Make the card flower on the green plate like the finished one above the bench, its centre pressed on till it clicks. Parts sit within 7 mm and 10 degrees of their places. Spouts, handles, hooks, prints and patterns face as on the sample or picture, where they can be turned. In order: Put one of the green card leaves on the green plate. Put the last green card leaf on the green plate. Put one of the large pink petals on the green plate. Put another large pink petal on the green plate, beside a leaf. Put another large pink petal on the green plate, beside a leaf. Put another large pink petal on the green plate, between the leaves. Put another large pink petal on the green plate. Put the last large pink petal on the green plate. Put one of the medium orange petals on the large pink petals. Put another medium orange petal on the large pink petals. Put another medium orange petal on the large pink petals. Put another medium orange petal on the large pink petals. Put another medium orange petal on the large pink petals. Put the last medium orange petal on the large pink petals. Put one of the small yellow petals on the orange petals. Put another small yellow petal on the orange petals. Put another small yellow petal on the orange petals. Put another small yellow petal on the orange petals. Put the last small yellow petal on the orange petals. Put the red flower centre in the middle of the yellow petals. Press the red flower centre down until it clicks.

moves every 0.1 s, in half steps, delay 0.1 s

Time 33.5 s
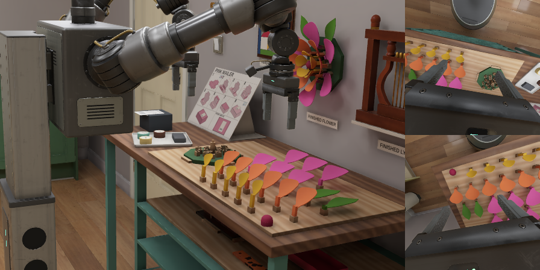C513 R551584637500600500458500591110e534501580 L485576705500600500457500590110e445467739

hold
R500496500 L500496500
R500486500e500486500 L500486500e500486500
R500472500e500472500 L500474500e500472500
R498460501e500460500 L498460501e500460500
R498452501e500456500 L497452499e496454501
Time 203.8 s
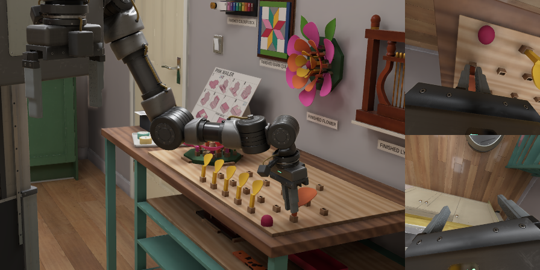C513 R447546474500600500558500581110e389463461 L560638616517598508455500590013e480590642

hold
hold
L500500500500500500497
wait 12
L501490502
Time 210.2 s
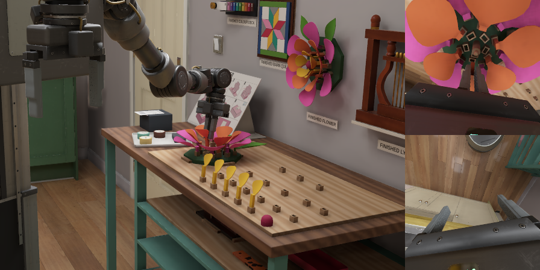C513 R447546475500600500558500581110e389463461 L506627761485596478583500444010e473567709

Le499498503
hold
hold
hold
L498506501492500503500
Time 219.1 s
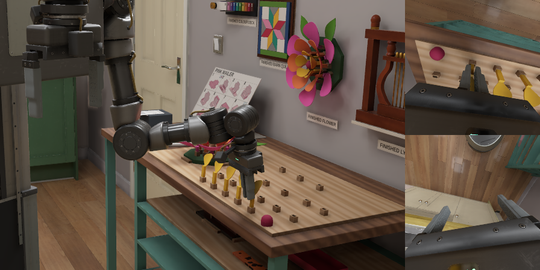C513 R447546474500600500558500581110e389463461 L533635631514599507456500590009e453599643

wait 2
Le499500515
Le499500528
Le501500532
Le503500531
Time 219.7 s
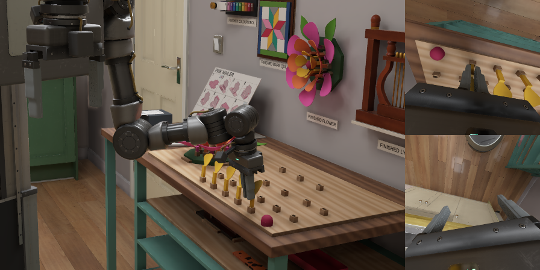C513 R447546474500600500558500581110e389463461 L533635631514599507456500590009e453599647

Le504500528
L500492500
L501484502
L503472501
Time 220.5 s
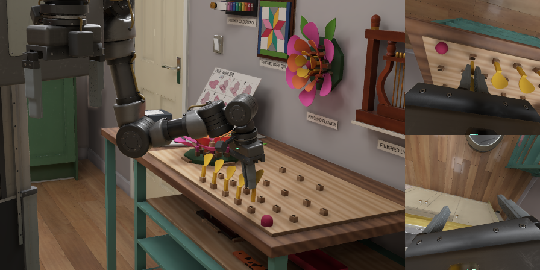C513 R447546474500600500558500581110e389463461 L535626632520598508461500592009e455598653

L519466540506530475500
L523464564504532477500
L525462582501532480500
L527462599500528483500
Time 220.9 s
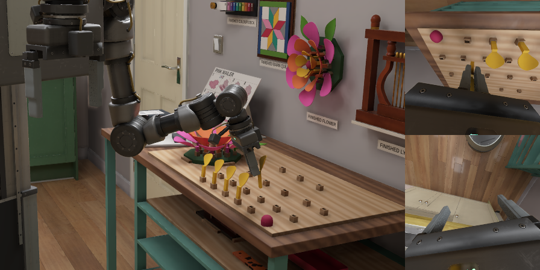C513 R447546475500600500558500581110e389463461 L539618644537593504482502598009e449599652

L525466606500526489500
L520472610500522494500
L517476611499520496500
L513480612501518497500
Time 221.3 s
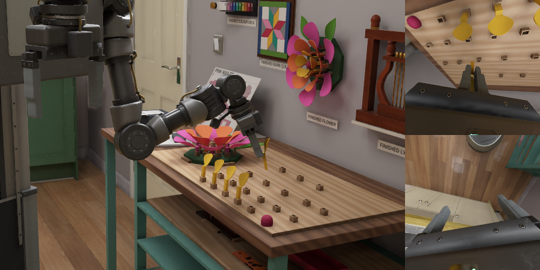C513 R447546474500600500558500581110e389463461 L543612666543590496500504600009e459597633

L511480613502518499500
L507480614502518499500
L505482615502518499500
L501484614504518501500
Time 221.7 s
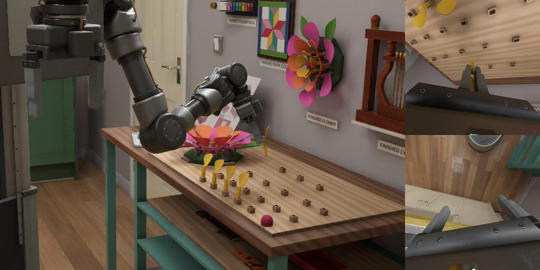C513 R447546474500600500558500581110e389463461 L545609689543590491513503599009e478591638

L496484614506518500500
L493486615506518500500
L491486616506520498500
L486488614506524500500
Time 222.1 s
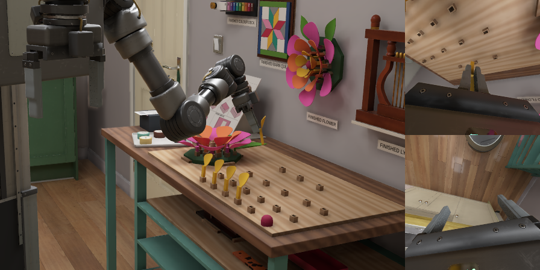C513 R447546474500600500558500581110e389463461 L544606713542590489527499596009e489585654

L481488613507526502500
L475490609507530502500
L472492604508534504500
L469492592508536505500
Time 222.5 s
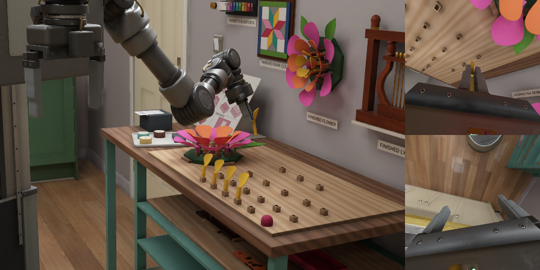C513 R447546474500600500558500581110e389463461 L539604735538591484547496588009e493577675

L467494580508536505500
L467496567508536505500
L467496556509538507500
L468496546512538509500
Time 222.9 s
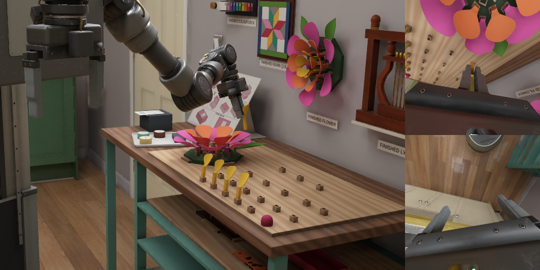C513 R447546475500600500558500581110e389463461 L533603750529593480569494572009e491571691

L469498539512538509500
L470500534509538507500
L468502531509538507500e474492535
L469502526511538507500e470500528
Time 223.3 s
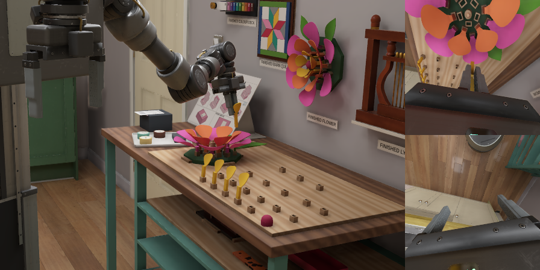C513 R447546474500600500558500581110e389463461 L526603757518596480586494550009e487567699

L470504524511538507500e470502524
L471504521511538507500e475500520
L470506517511540507500
L471508515510540505500
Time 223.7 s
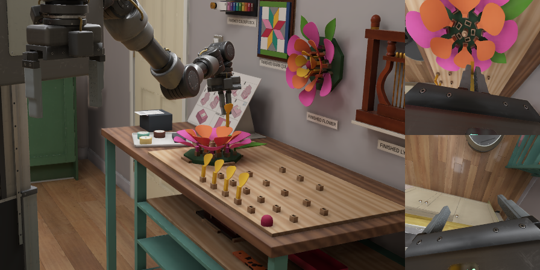C513 R447546474500600500558500581110e389463461 L520604762509598484597495524009e481568703

L473510514508540504500
L474514511506540504500
L474516510506540504500
L475522507503540503500
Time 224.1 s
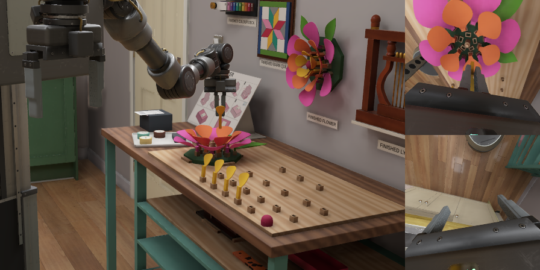C513 R447546474500600500558500581110e389463461 L515607764501599487600498495009e478568705

L477526506501540502500
L480532503497540503500
L482538502493538505500
L487540500491532505500
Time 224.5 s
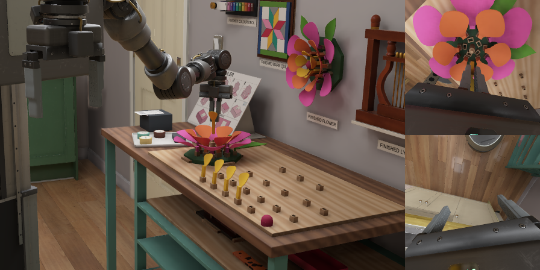C513 R447546474500600500558500581110e389463461 L510613765495599485594500467009e476568707

L489540500489526506500
L495530498491518503500
L497522497492510503500
hold
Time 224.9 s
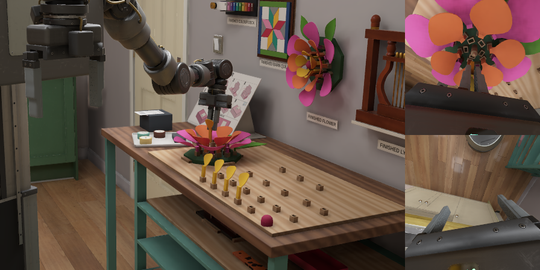C513 R447546475500600500558500581110e389463461 L509620765490597480589500454009e475565710

L500502500
hold
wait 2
L498520501e495494510
L498536501e490490514
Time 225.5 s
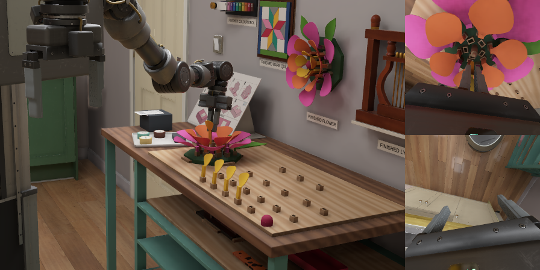C513 R447546474500600500558500581110e389463461 L509621765489597480589500454009e475564711

L498536501e490490514
L498526501e493494509
L500522500502500499500e495494508
L500516500e495492508
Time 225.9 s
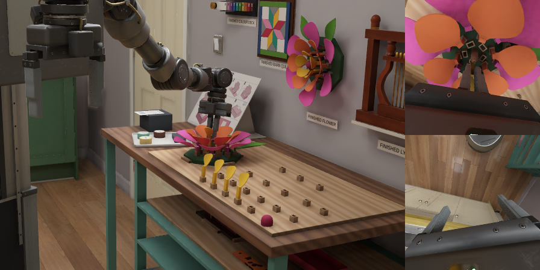C513 R447546475500600500558500581110e389463461 L509628765489597479589500454009e473562714

L500510500e498494505
hold
hold
hold
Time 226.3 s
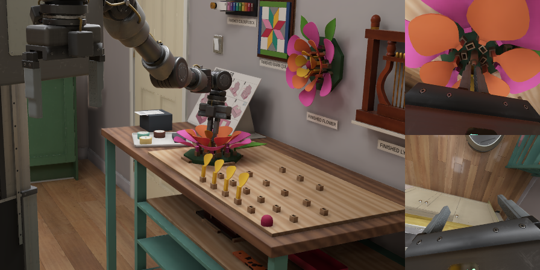C513 R447546474500600500558500581110e389463461 L509630765490597480589500454009e473562715

hold
L500502500500500500508
hold
hold
hold
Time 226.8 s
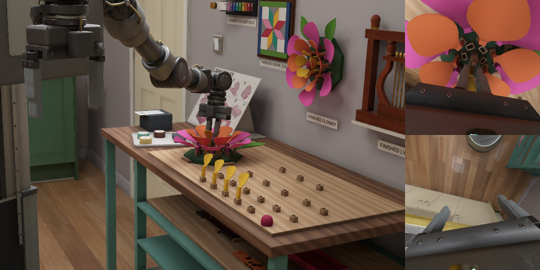C513 R447546474500600500558500581110e389463461 L509630765490597480589500454017e473562715

L500496500
L501486502
L503476503
L506480498
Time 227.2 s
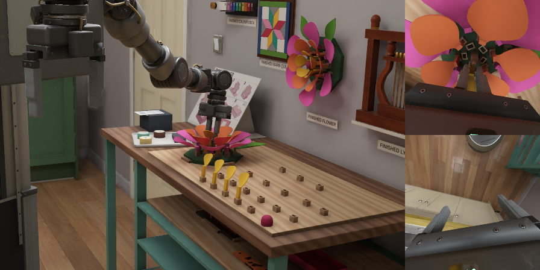C513 R447546474500600500558500581110e389463461 L509627766490597480589500454017e474561715

L507492491
L505508490498500501500
L501516497
L500518500
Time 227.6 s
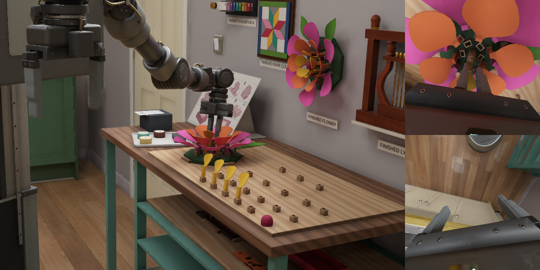C513 R447546474500600500558500581110e389463461 L510628764489597480589500454017e474562714

L500516500
hold
L500506500
hold
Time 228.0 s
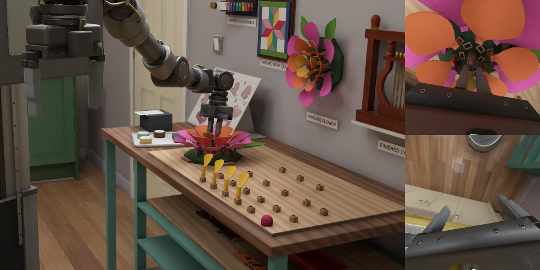C513 R447546474500600500558500581110e389463461 L510630764489597480589500454017e474561715

hold
L500490500
L500478500500498500500
L504468501499488498500
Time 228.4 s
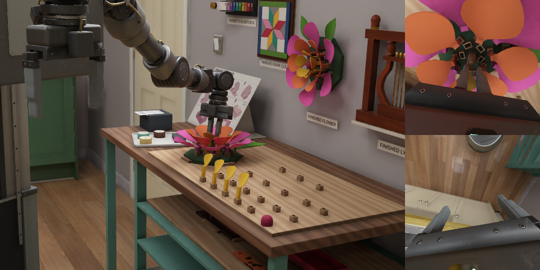C513 R447546475500600500558500581110e389463461 L510628764489597480589500454017e474561714

L508466499499476498505
L516466496500468500500
L525466493502462499500
L531470493501460497500
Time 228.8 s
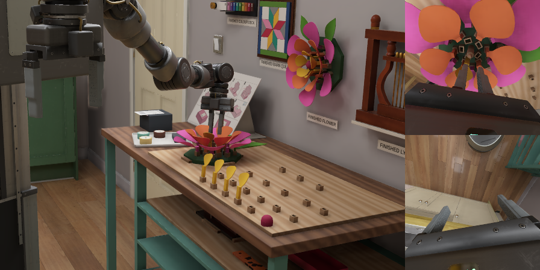C513 R447546474500600500558500581110e389463461 L513621764495597478596499474022e477563711

L536476489501458496500
L537482485501458496500
L538486482501460497500
L539488478501460497500
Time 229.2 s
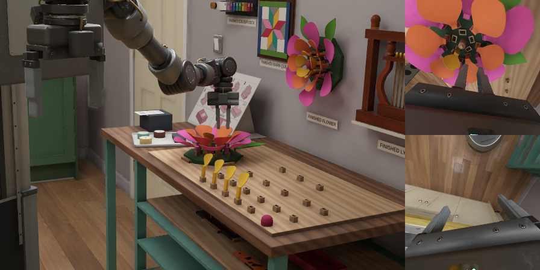C513 R447546475500600500558500581110e389463461 L521617761504598479600497503022e481565706

L540490475501458497500
L538492469501460496500
L536494466501460496500
L534496460499460496500
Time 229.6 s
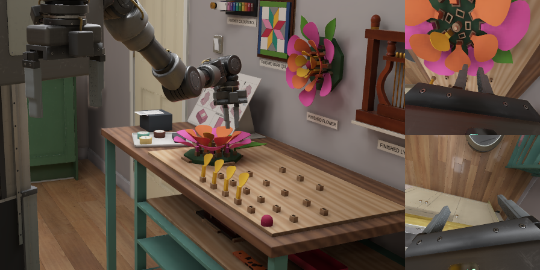C513 R447546474500600500558500581110e389463461 L529615755512598482595494532022e485570698

L531498455499460496500
L527498450499460496500
L523498445499458496500
L520498438499458496500
